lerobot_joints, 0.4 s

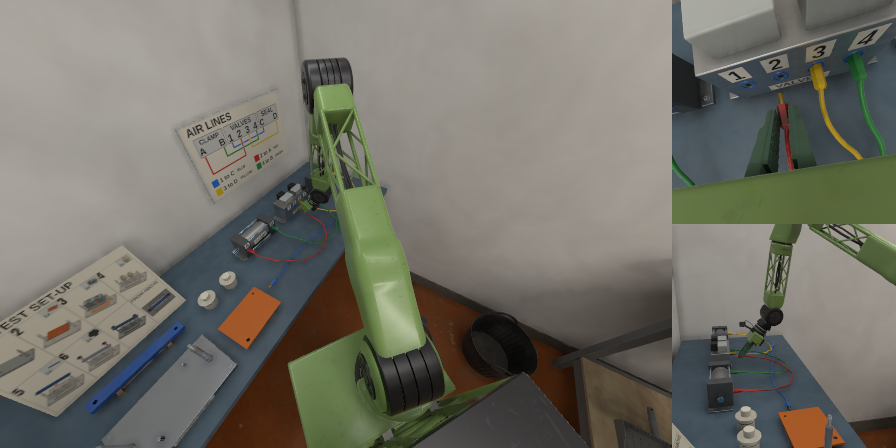R joints 8 55 115 -55 -31 13, 891 -11 55, 49 35 -79, 58 -81 0, 13. Torso joints 805. Base. Head -23 47. Camera 14 163 877, 63 -27 -73, -39 -92 0
{"j1.pos": 7.7, "j2.pos": 55.1, "j3.pos": 114.9, "j4.pos": -54.5, "j5.pos": -30.9, "j6.pos": 13.4, "grip.pos": 13, "t1.pos": 805.3, "forward.pos": 0.0, "left.pos": 0.0, "turn_left.pos": 0.0, "pan.pos": -23.1, "tilt.pos": 46.7}

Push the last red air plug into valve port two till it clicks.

{"j1.pos": 7.6, "j2.pos": 55.3, "j3.pos": 113.7, "j4.pos": -55.7, "j5.pos": -30.1, "j6.pos": 14.6, "grip.pos": 0, "t1.pos": 805.3, "forward.pos": 0.1, "left.pos": 0.0, "turn_left.pos": 0.0, "pan.pos": -23.1, "tilt.pos": 46.7}
